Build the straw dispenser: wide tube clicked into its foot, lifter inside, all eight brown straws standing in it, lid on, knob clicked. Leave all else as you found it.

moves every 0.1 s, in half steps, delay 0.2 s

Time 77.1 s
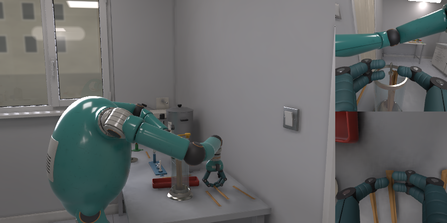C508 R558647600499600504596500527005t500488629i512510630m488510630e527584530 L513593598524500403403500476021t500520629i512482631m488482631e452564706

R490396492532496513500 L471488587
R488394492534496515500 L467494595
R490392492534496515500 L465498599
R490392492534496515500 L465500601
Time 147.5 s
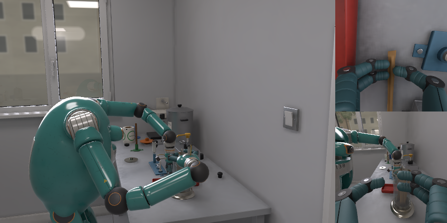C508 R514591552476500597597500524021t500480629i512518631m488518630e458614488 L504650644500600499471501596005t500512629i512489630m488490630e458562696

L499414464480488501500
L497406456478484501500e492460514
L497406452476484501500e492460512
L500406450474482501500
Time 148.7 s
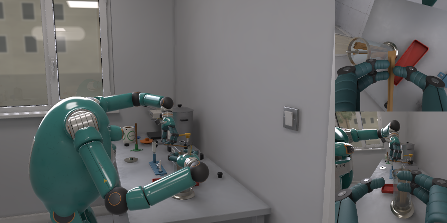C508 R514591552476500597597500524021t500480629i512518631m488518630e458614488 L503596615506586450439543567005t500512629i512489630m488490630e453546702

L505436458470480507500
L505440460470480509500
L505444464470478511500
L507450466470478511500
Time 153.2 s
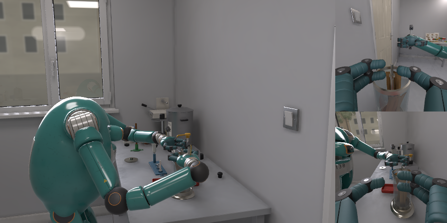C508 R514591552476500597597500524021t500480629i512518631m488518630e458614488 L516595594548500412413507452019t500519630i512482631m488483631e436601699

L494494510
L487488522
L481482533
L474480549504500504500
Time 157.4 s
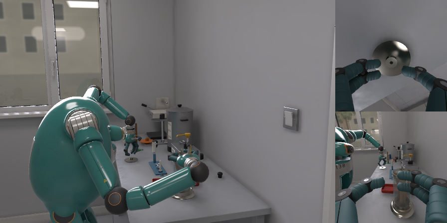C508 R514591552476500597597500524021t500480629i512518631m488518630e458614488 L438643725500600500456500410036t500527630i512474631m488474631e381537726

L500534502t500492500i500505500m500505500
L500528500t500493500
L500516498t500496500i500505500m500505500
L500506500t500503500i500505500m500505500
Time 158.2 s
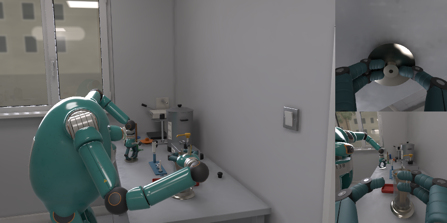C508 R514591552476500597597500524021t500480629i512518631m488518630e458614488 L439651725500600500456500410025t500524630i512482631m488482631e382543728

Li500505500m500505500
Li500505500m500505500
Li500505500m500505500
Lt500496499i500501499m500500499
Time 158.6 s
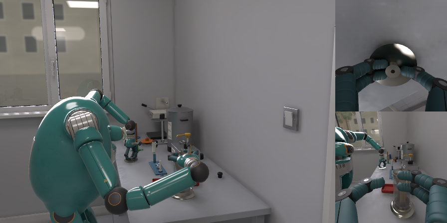C508 R514591552476500597597500524021t500480629i512518631m488518630e458614488 L439651725500600500456500410020t500525630i512487631m488487631e382543728

Lt500493498i500502498m500502498
Lt500489496i500503497m500504497
Lt500489495i500506496m500507496
Lt500490496i500507496
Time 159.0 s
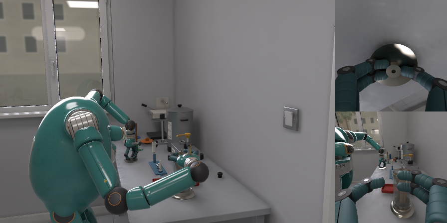C508 R514591552476500597597500524021t500480629i512518631m488518630e458614488 L439651725500600500456500410018t500523630i512488631m488488631e382543728

Lt500490496i500508496m500508496
hold
L500496500
L502488500
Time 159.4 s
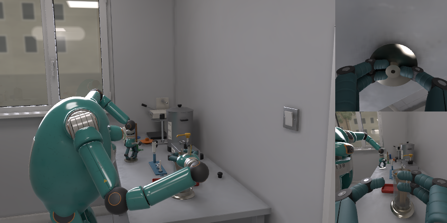C508 R514591552476500597597500524021t500480629i512518631m488518630e458614488 L439651725500600500456500410017t500522629i512488631m488487631e382543728

L506472492500502500500
L511454482
L519440467500504502500
L530432449500508500500
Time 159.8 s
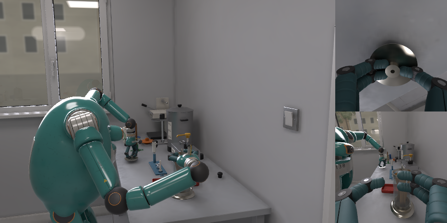C508 R514591552476500597597500524021t500480629i512518631m488518630e458614488 L440645723500600500455500411017t500522629i512488631m488487631e382539727

L536428437500510500500
L540426431500510500500
L542426429500510500500
L542426429500510502500
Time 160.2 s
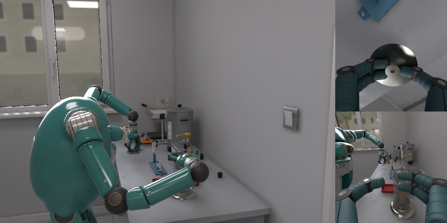C508 R514591552476500597597500524021t500480629i512518631m488518630e458614488 L446632713500600500450501413017t500522629i512488631m488487631e382536726

L542426427498512502500e540516507
L542426427498512500500e552524506
L544428427500510500500e562530506
L542432427500510500500t500491497i500509495m500510495
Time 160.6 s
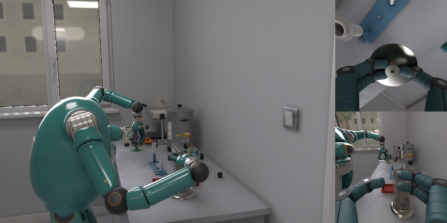C508 R514591552476500597597500524021t500480629i512518631m488518630e458614488 L456613695500600500443500418017t500522629i512488631m488487631e391540728

L546442421500510500500
L549456417500510500500
L553468412500510500500
L553478410500510500500
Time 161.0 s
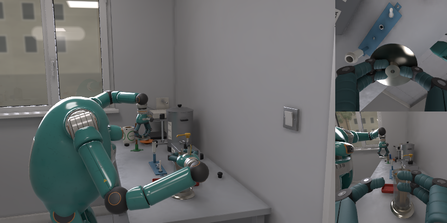C508 R514591552476500597597500524021t500480629i512518631m488518630e457613488 L466601678500600501437500423017t500522630i512488631m488487632e410548727

L555484406498512500500
L555486404498510500500e612512443
L555488404500510500500e602488437
L555488404500510500500e594482431
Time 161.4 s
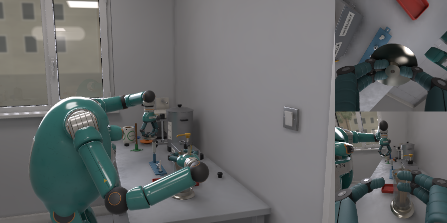C508 R514591552476500597597500524021t500480629i512518631m488518630e458614488 L478597658500600500431500428017t500522630i512488631m488487632e435553717

L557484404500510498500e584482425
L555490406500510500500e576476422
L555486406498512498500e569472418
L555488406498512498500e563484414
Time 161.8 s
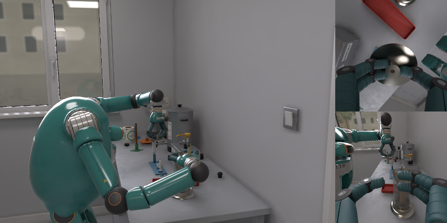C508 R514591552476500597597500524021t500480629i512518631m488518630e458614488 L490594637499600501425500433017t500522630i512488631m488487632e455549700

L555486406500510498500e557490408
L555486406500510500500e549490403
L551488412498510500500e539488407
L544490419498508498500
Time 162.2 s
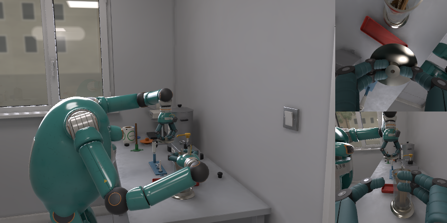C508 R514591552476500597597500524021t500480629i512518631m488518630e458614488 L502591616499600501420500440017t500522630i512488631m488487632e467546680

L536490437500506498500
L523494459500504498500
L513496480
L504498494
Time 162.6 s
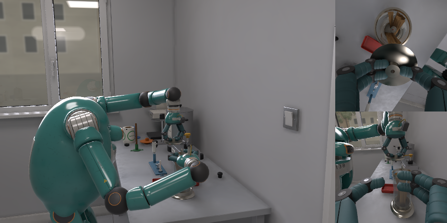C508 R514591552476500597597500524021t500480629i512518631m488518630e458614488 L509589603499600501417500444017t500522630i512488631m488487632e472544667

hold
L500500500
hold
L504500496
L510502488
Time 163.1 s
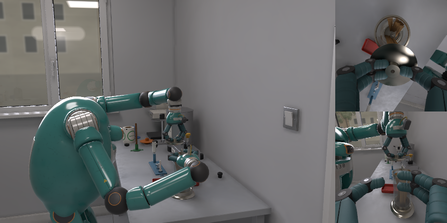C508 R514591552476500597597500524021t500480629i512518631m488518630e458614488 L510589601500600500417500444017t500522630i512488631m488487632e472544664

L519502475502502498500
L527504463504502496500t500492498m500510494
L531506459504500496500
L531508463502500496500
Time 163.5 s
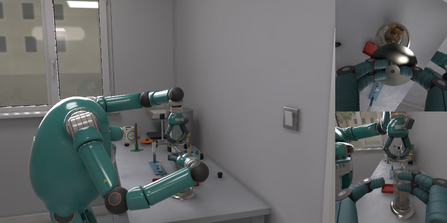C508 R514591552476500597597500524021t500480629i512518631m488518630e458614488 L514590596501600502417502444017t500522630i512488631m488487632e473543657

L521516475
L510522488500500498500
L504522496
L500518498
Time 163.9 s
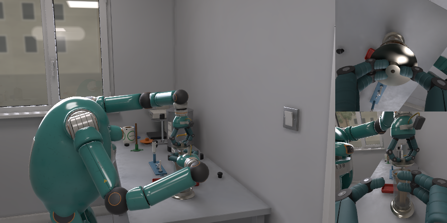C508 R514591552476500597597500524021t500480629i512518631m488518630e458614488 L519593591503600503417504444017t500522630i512488631m488487632e474544649

L500512500
hold
hold
L500498500
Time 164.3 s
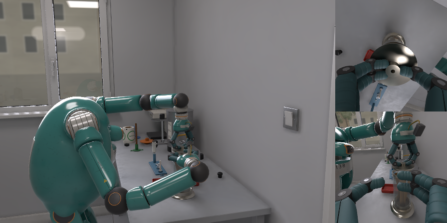C508 R514591552476500597597500524021t500480629i512518631m488518630e458614488 L519596590503600503417504444017t500522630i512488631m488487632e474546649

hold
L500502500
L500506500
L498510500
L498510500
L500510500
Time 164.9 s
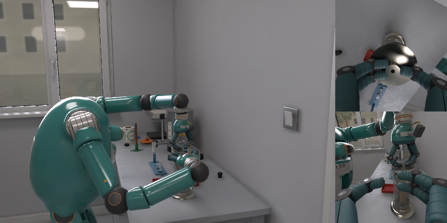C508 R514591552476500597597500524021t500480629i512518631m488518630e458614488 L519597590503600503417504444017t500522630i512488631m488487632e474547649

L500510500
L500512500
L500512500
L500510500
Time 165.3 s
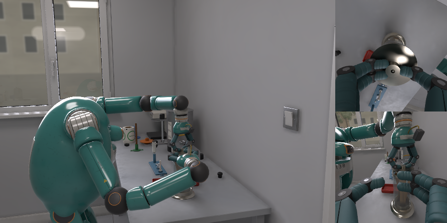C508 R514591552476500597597500524021t500480629i512518631m488518630e458614488 L519599590503600503417504444017t500522630i512488631m488487632e474548649

L500510500
L500510500
L500512500
L500510500
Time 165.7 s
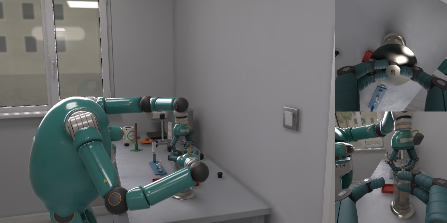C508 R514591552476500597597500524021t500480629i512518631m488518630e458614488 L519601590503600503417504444017t500522630i512488631m488488632e474549649

L500514500
L500500500
hold
hold
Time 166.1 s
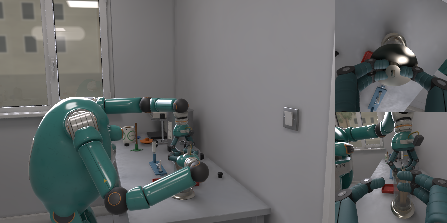C508 R514591552476500597597500524021t500480629i512518631m488518630e458614488 L519602590503600502417504444017t500522630i512488631m488488631e474550649

hold
hold
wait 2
L500504500
L500508502
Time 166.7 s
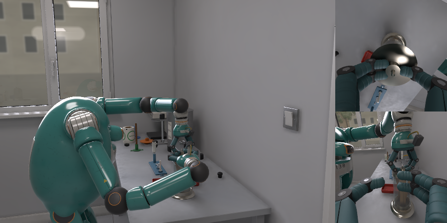C508 R514591552476500597597500524021t500480629i512518631m488518630e458614488 L519602590503600503417504444017t500522630i512488631m488488631e474550649

R500500500 L500512502
L500514500
L500500500
hold
hold
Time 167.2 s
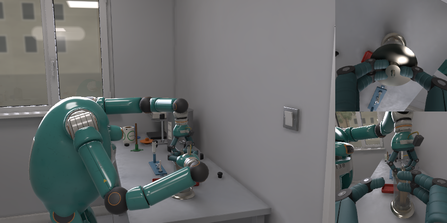C508 R514591552476500597597500524021t500480629i512518631m488518630e458614488 L519602590503600502417504444017t500522630i512488631m488488631e474550649

hold
hold
Lm500510493
hold
L502504500
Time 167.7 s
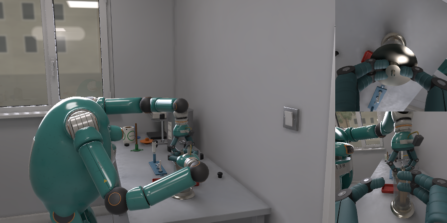C508 R514591552476500597597500524021t500480629i512518631m488518630e458614488 L519602590503600503417504444017t500522630i512488631m488488631e474550649

L502506500
L500506500
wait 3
L500504500
L500502500
L500500500
L498500502
L500500502
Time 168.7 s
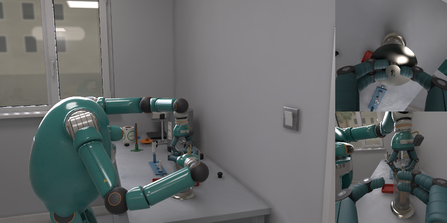C508 R514591552476500597597500524021t500480629i512518631m488518630e458614488 L519602590503600502417504444017t500522630i512488631m488488631e474550649

L504498502
L504500500
L502504500
L502506500
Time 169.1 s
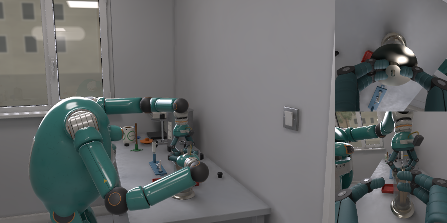C508 R514591552476500597597500524021t500480629i512518631m488518630e458614488 L519602590503600503417504444017t500522630i512488631m488488631e474550649

L502508502
L502510500
L502508500
L502506500
L504504498
L502504496
L500502496
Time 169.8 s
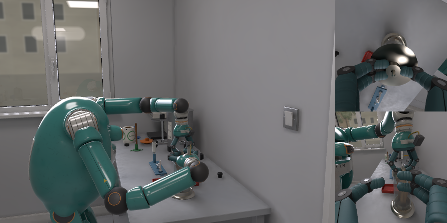C508 R514591552476500597597500524021t500480629i512518631m488518630e458614488 L519602590503600502417504444017t500522630i512488631m488488631e474550649

L498502496
L498500496
L496500496
L494502496
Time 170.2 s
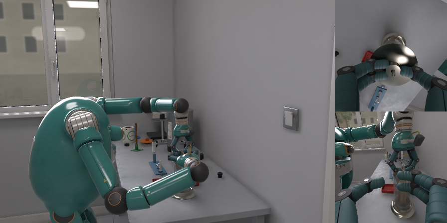C508 R514591552476500597597500524021t500480629i512518631m488518630e458614488 L519602590503600503417504444017t500522630i512488631m488488631e474550649

L496504498500500500500
hold
L496506496
L496508496
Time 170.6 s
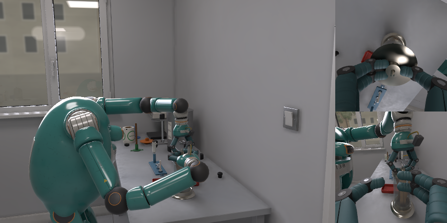C508 R514591552476500597597500524021t500480629i512518631m488518630e458614488 L519602590503600503417504444017t500522630i512488631m488488631e474550649

L496508498
L496506498
L496504500
hold
L498506500
hold
L498508500
hold
L498506502
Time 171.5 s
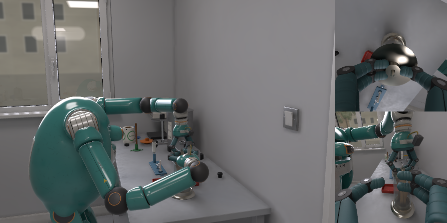C508 R514591552476500597597500524021t500480629i512518631m488518630e458614488 L519602590503600503417504444017t500522630i512488631m488488631e474550649

L498504504
hold
L500502506
hold
L502502504
L504500504
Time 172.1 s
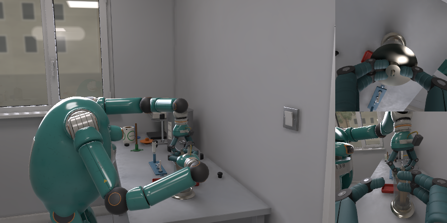C508 R514591552476500597597500524021t500480629i512518631m488518630e458614488 L519602591503600503417504444017t500522630i512488631m488488631e474550650

hold
L502504502
L502506502
L502508502
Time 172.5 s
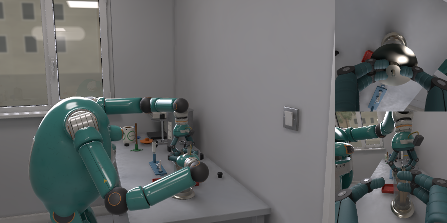C508 R514591552476500597597500524021t500480629i512518631m488518630e458614488 L519602591503600503417504444017t500522630i512488631m488488631e474550650

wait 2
L506506500
L506504498
Lt500491497m500509495
L502502498
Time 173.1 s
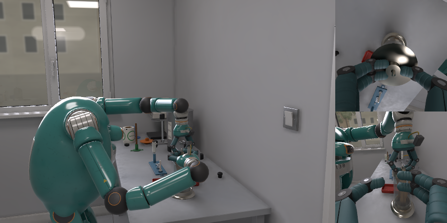C508 R514591552476500597597500524021t500480629i512518631m488518630e458614488 L519602591503600503417504444017t500522630i512488631m488488630e474550649

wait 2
L500506498
hold
L502508500
L502506498
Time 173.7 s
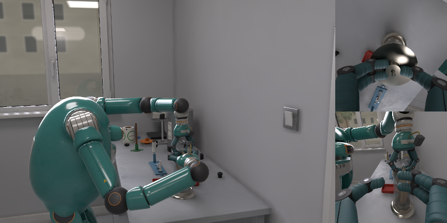C508 R514591552476500597597500524021t500480629i512518631m488518630e458614488 L520602590503600503417504444017t500522630i512488631m488488631e474550649

L500504494
hold
L500504494
L498502492
L496502494
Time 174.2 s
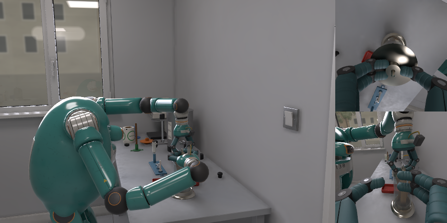C508 R514591552476500597597500524021t500480629i512518631m488518630e458614488 L520602590503600503417504444017t500522630i512488631m488488631e474550649

L496502494
L496500496
L496500498
L498504498
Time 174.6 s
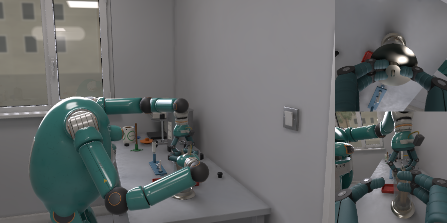C508 R514591552476500597597500524021t500480629i512518631m488518630e458614488 L519602590503600503417504444017t500522630i512488631m488488631e474550649

L498506498
hold
L500508500
L498508500
L494504500
L494504502
L496504504
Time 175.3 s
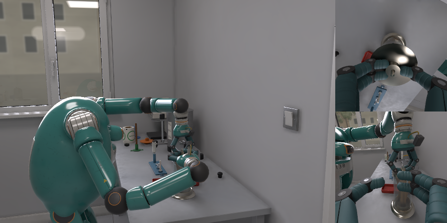C508 R514591552476500597597500524021t500480629i512518631m488518630e458614488 L519602590503600503417504444017t500522630i512488631m488488631e474550649

L496502502
L498502500
L500504500
L500506500
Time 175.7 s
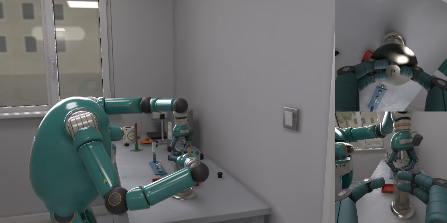C508 R514591552476500597597500524021t500480629i512518631m488518630e458614488 L519602590503600503417504444017t500522630i512488631m488488631e474550650

hold
L500508502
L500506504
L504504506
hold
L502502504
